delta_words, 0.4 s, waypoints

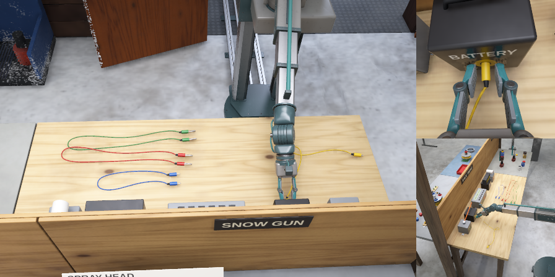R 307 1274 671, 10 67 -74, -99 10 -4, 28. Base. Camera 1328, 2 81 59, 100 -2 0

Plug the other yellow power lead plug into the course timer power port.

R right 8 up 29 away 32 ccw 3 B500500500
